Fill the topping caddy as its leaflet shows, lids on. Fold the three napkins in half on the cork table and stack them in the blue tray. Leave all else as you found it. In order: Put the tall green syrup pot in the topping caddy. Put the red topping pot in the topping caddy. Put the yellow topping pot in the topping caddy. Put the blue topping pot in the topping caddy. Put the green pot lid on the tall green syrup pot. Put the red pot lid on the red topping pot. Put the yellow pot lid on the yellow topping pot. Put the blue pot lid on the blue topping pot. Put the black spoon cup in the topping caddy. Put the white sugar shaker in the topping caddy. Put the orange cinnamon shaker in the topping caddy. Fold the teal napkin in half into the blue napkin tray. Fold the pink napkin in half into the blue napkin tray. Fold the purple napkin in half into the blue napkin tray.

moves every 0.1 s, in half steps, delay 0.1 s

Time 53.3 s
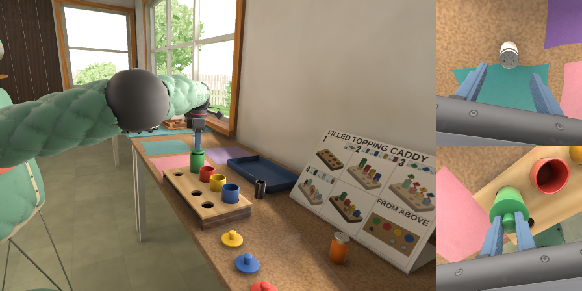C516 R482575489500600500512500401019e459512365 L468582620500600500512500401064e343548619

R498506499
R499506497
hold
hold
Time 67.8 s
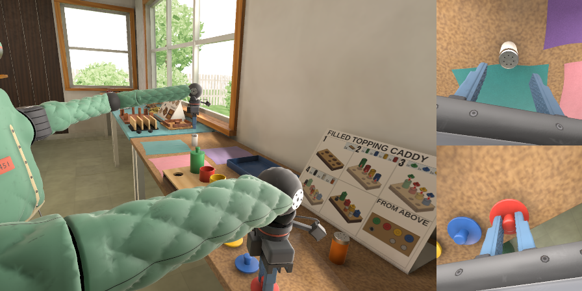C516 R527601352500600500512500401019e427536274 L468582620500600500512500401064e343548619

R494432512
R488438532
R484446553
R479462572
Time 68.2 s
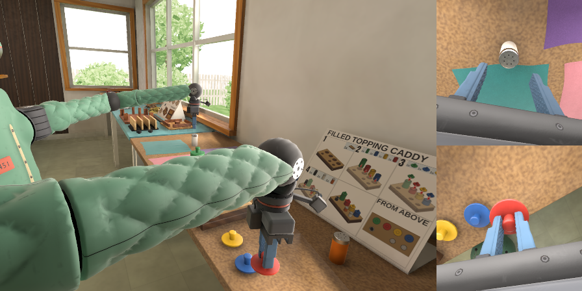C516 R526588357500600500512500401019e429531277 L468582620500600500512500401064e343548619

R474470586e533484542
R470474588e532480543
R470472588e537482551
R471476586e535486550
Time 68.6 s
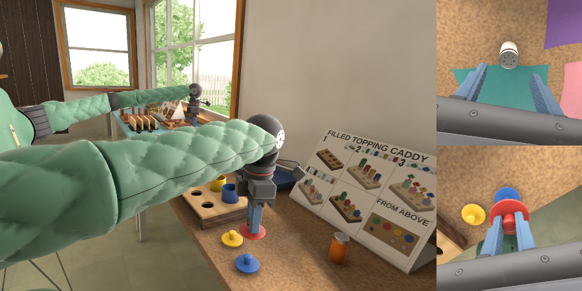C516 R520582376500600499512499401019e434526284 L468582620500600500512500401064e343548619

R472478589e537486555
R474480590e538488558
R474482590e536490557
R472486589e538490562
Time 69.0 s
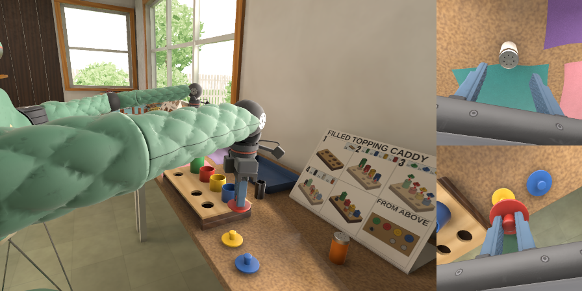C516 R514578397500600499512499401019e441522295 L468582620500600500512500401064e343548619

R474492586e534492560
R474494586e536494566
R473496587e537498568
R472500589e536500570
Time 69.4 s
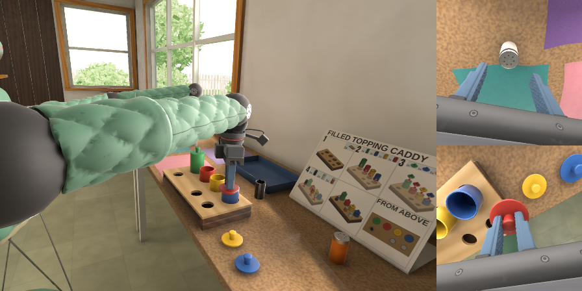C516 R508576416500600499512499401019e447519308 L468582620500600500512500401064e343548619

R473502587e534498574
R474500586e531498575
R476498586e530500576
R474498586e529502578
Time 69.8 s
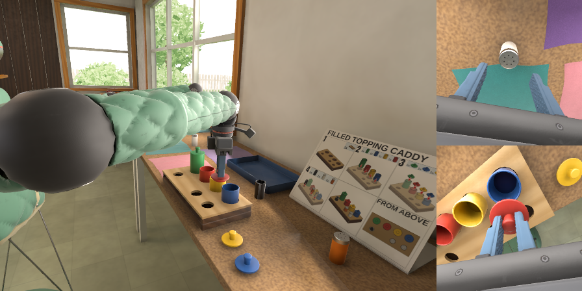C516 R502577439500600499512499401019e452517322 L468582620500600500512500401064e343548619

R474500586e528502582
R475500584e524502580
R474500586e522504583
R478500574e518506574
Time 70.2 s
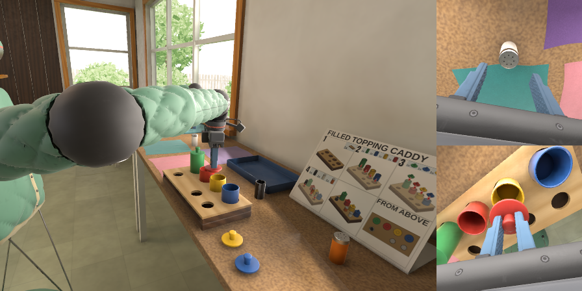C516 R497578456500600499512499401019e457516338 L468582620500600500512500401064e343548619

R480502561e514506564
R484506544
R491512527
R495518513
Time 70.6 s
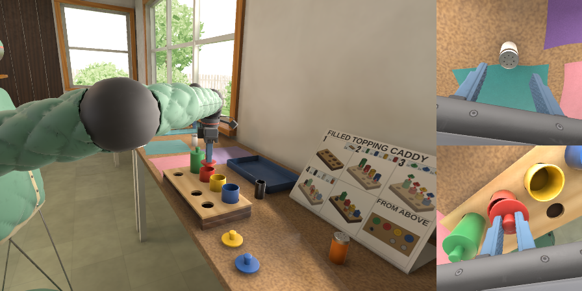C516 R493579469500600499512499401019e458516347 L468582620500600500512500401064e343548619

R496516503
R496508498
hold
R498496499
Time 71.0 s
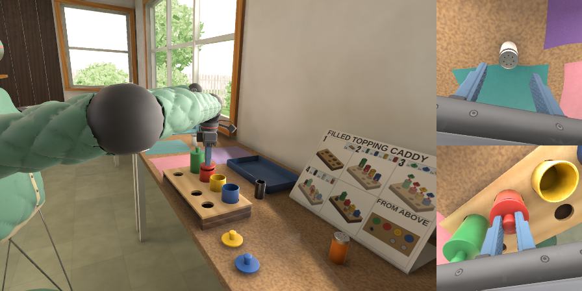C516 R493583470500600500512500401019e459517348 L468582620500600500512500401064e343548619

hold
hold
R499500497
R499504497
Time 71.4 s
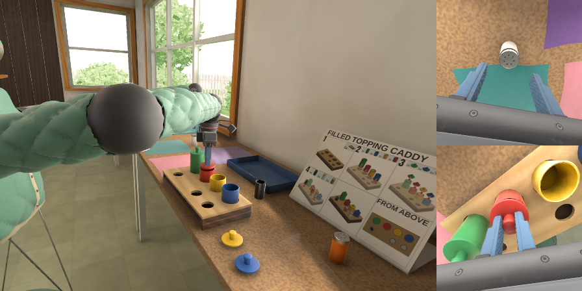C516 R493583470500600500512500401019e459518348 L468582620500600500512500401064e343548619

R499506497
R499508497
R498508499
R498508499
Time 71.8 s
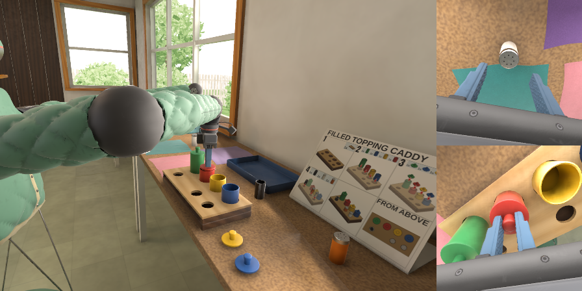C516 R493585470500600500512500401019e459519348 L468582620500600500512500401064e343548619

R497506496
R497506496
hold
hold
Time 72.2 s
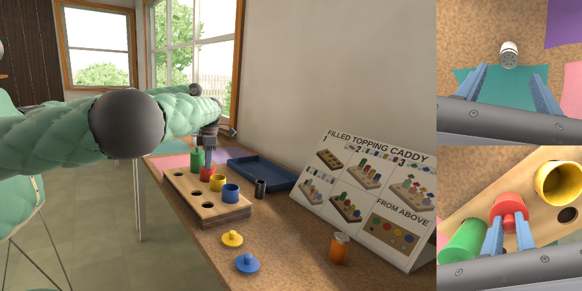C516 R493586470500600500512500401019e460519348 L468582620500600500512500401064e343548619

hold
R498504499500500500528
hold
hold
hold
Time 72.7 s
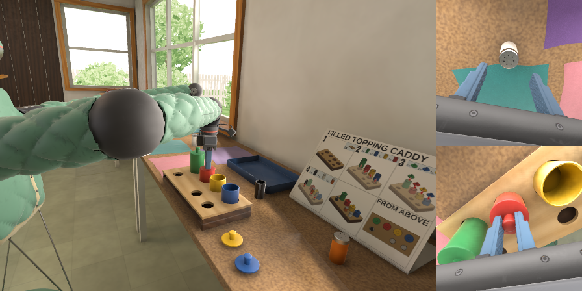C516 R493587470500600500512500401031e460520348 L468582620500600500512500401064e343548619

hold
hold
hold
hold
R497488496
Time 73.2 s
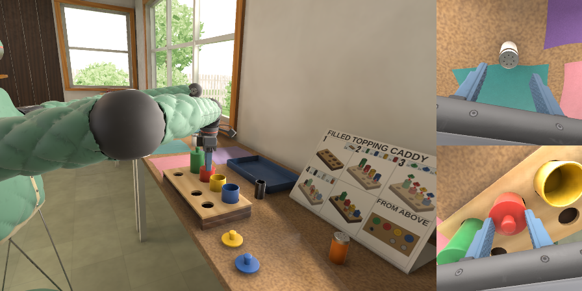C516 R493587470500600500512500401047e460520348 L468582620500600500512500401064e343548619

R497476496
R499460497
R499450493
R505456473
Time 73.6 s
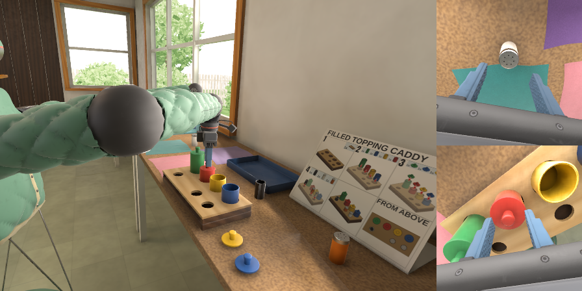C516 R493580470500600500512500401047e459517347 L468582620500600500512500401064e343548619

R510470449e492492471
R516486425
R520498413
R522502405
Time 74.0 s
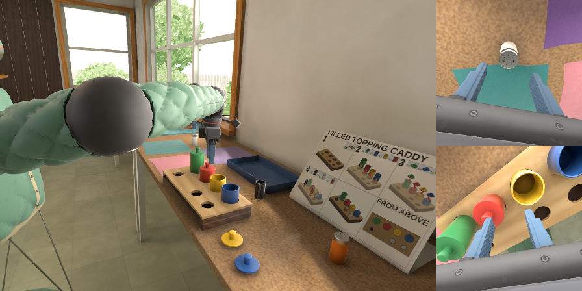C516 R497576455500600500512500401047e456516334 L468582620500600500512500401064e343548619

R521502407e486514439
R520502405e483512437
R521502407e483516442
R522502405e482518443
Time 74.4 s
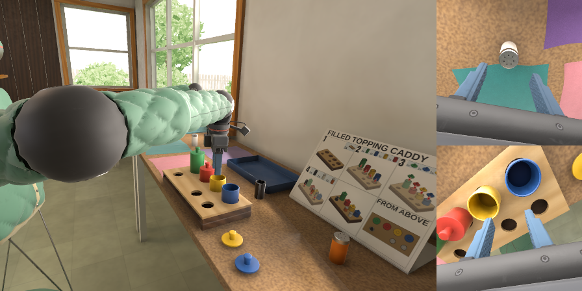C516 R502578435500600500512500401047e451518318 L468582620500600500512500401064e343548619

R523504404e480518443
R522502405e480518447
R521504403e479520449
R518508413e482520457
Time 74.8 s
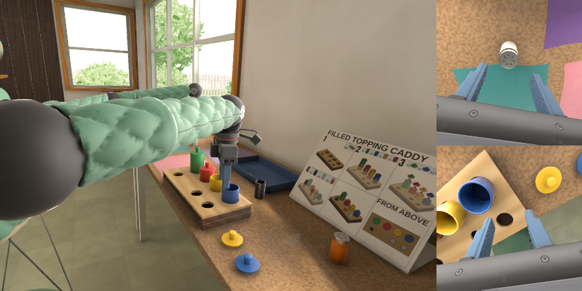C516 R508579411500600500512500401047e445521303 L468582620500600500512500401064e343548619

R516514425e484518465
R515524440
R511534452
R508540468
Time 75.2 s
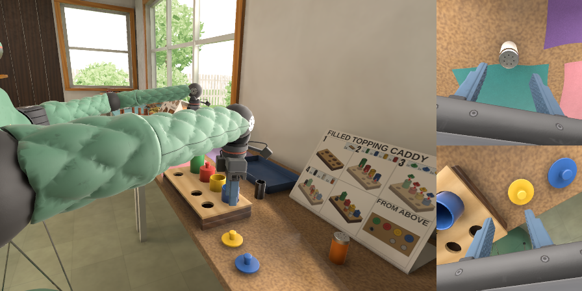C516 R512586399500600500512500401047e441525294 L468582620500600500512500401064e343548619

R505546473
R503546481
R501544485
R501532489
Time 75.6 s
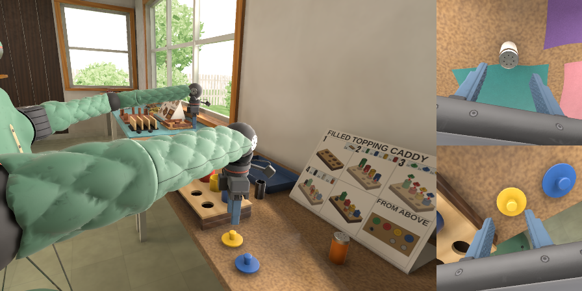C516 R513595396500600500512500401047e440530292 L468582620500600500512500401064e343548619

R502520492
R500508496
hold
hold
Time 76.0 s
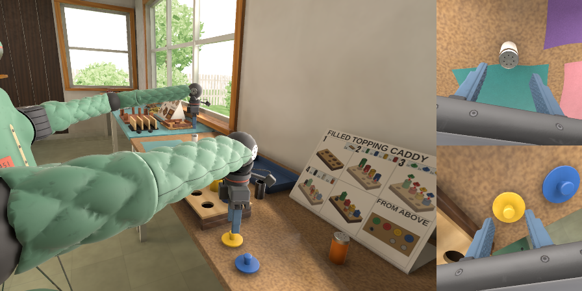C516 R513598395500600500512500401047e440532291 L468582620500600500512500401064e343548619

R496504498
R496512498e508502511
R499520497
R498522499
R498526499
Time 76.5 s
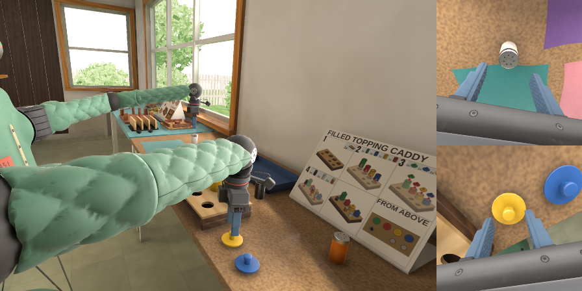C516 R513602395500600500512500401047e441533291 L468582620500600500512500401064e343548619

R498522499
R496518498
R496512498
R499506497
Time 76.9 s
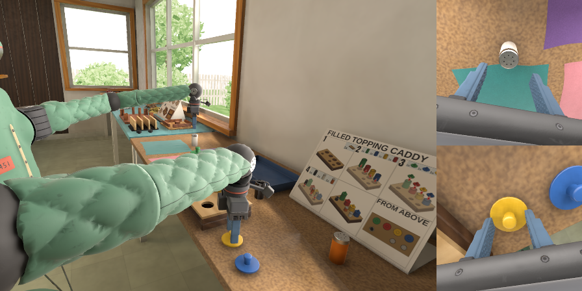C516 R513607395500600500512500401047e441535292 L468582620500600500512500401064e343548619

hold
hold
R498498499500500500466
hold
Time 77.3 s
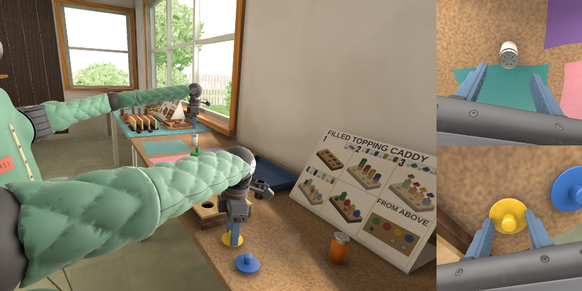C516 R513608395500600499512500401039e441535292 L468582620500600500512500401064e343548619

hold
hold
hold
R497496496501500498492
hold
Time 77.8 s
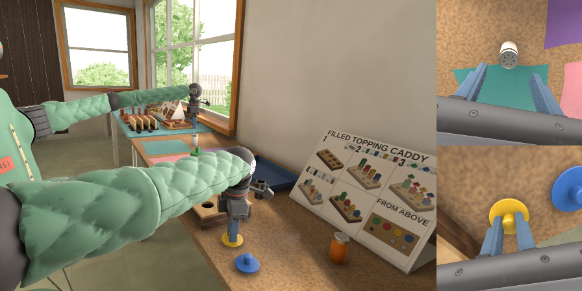C516 R513608395500600500512500401019e441535291 L468582620500600500512500401064e343548619

R498496499
hold
hold
hold
R499488497
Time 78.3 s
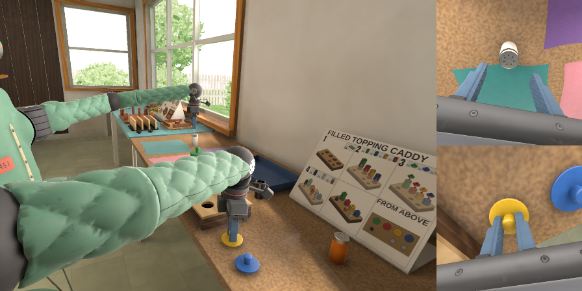C516 R513608395500600500512500401019e441535291 L468582620500600500512500401064e343548619

R499474497
R498458499
R496448498
R497436496
